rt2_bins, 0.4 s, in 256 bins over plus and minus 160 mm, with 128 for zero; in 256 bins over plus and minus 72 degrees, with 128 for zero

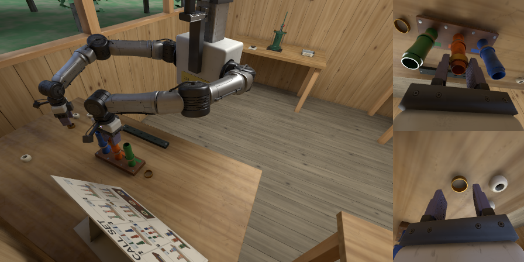R 629 -407 53, 0 0 -100, -54 -84 0, 52. L 597 -25 142, -1 -1 -100, 22 -97 0, 34. Base. Camera 825 552 692, -61 -43 -67, -62 78 6

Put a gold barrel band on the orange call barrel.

0 128 128 106 128 128 128 177 128 128 99 128 128 128 127 128 128 128
